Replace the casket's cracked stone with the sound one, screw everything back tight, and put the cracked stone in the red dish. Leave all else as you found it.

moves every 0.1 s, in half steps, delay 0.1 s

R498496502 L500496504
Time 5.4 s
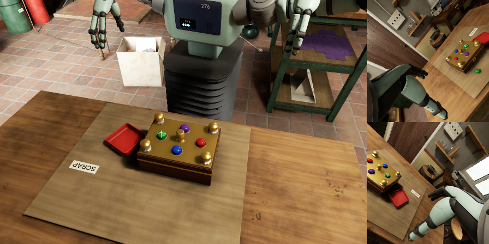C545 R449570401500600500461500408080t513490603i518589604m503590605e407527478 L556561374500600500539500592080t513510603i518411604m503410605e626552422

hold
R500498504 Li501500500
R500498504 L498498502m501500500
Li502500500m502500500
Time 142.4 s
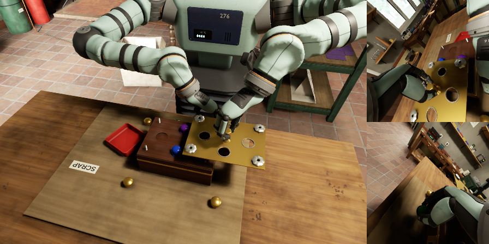C545 R511622372500600500587500451017t512523604i520553605m506553605e426579418 L520601342499600501580500559011t513472604i519446605m503449603e608546383

R496392502500536500500
R479406492500536500500
R457426476498536500500
R434466462500536500500
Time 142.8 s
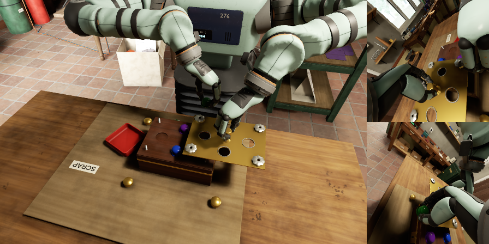C545 R510600372500600500571500429017t512523604i520553605m505553605e426561419 L521601342499600501580500559011t513472604i519446605m503449603e608546383

R417502454500536500500
R411520448500536500500
R413526450498536500500
R425536457498534502500
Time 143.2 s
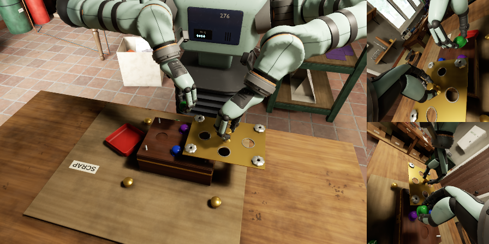C545 R493598361500600501549501413017t512523604i520553605m505553605e420559424 L520601342499600501580500559011t513472604i519446605m503449603e608546383

R443544467498528502500
R468544483498516500500
R490536497500506500500
R500522504
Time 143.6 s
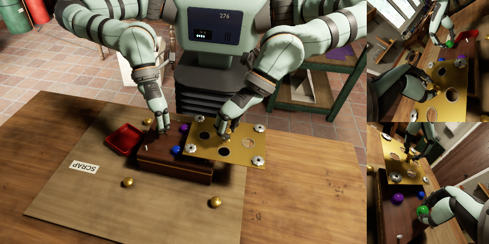C545 R480607353500600500530500405017t512523604i520553605m505553605e417564426 L520601342499600501580500559011t513472604i519446605m503449603e608546383

R500508504
R500500504
hold
hold
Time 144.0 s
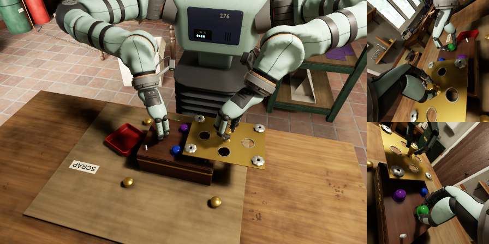C545 R480611353500600501530500405017t512523604i520553605m505553605e417566425 L520601342499600501580500559011t513472604i519446605m503449603e608546383

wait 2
R500500504498500500500
R500504504
R500508504
R502508504
